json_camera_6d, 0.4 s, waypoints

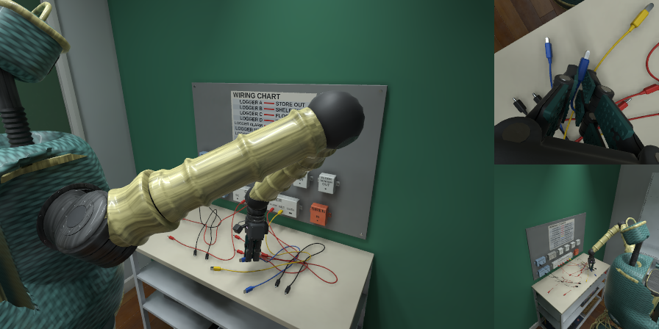R 17 338 1031, -9 96 26, -24 -27 93, 9. Camera 766, -2 -94 -34
{"arm": {"position": [0.017, 0.338, 1.031], "rotation": [-0.968, -0.018, -0.251, -0.237, -0.275, 0.932], "gripper": 0.009}}

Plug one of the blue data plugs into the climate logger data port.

{"arm": {"position": [0.040, 0.325, 1.058], "rotation": [-0.913, -0.213, 0.348, 0.389, -0.200, 0.899], "gripper": 0.000}}
